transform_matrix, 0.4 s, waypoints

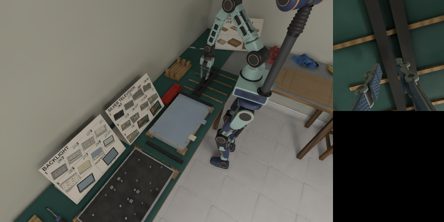R 374 -120 52, 0 0 -100, -99 10 0, 31. Base. Camera 51 1267 1226, 28 -58 -76, -90 -44 0
matrix: -0.101 -0.995 -0.003 0.374 -0.995 0.101 0.002 -0.120 -0.002 0.004 -1.000 0.052; gripper: 0.031
base: 0.000 0.000 0.000

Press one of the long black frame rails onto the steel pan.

matrix: -0.101 -0.995 -0.003 0.373 -0.995 0.101 -0.002 -0.126 0.002 0.003 -1.000 0.026
